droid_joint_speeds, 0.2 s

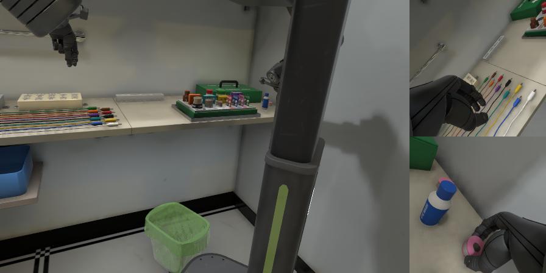R joints -39 18 43 85 1 -59 84, 52 -625 814, 0 0 -100, -37 -93 0, 28, tips 13 18 104, 20 58 105, 5 59 105, -8 33 52, -17 33 47. L joints 38 32 -45 95 54 -65 -9, 539 98 1013, 0 0 -100, -64 77 0, 9, tips 13 -28 104, 20 -50 105, 5 -50 105, -8 -34 55, -18 -33 50. Torso joints 891. Base. Camera -168 627 1107, 41 -84 -35, -89 -46 7

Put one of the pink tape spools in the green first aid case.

[-0.01, 0.00, 0.00, 0.02, 0.00, -0.01, 0.00, 0.83, 0.000, 0.000, 0.000, 0.000, 0.000, 0.000, 0.000, 0.000, 0.000, 0.000, 0.000, -0.008, -0.003, 0.000, -0.008, 0.00, 0.00, 0.00, 0.00, 0.00, 0.00, 0.00, 0.88, 0.000, 0.000, 0.000, 0.000, 0.000, 0.000, 0.000, 0.000, 0.000, 0.000, 0.000, 0.000, 0.000, 0.000, 0.000, 0.000, 0.000, 0.000, 0.00]
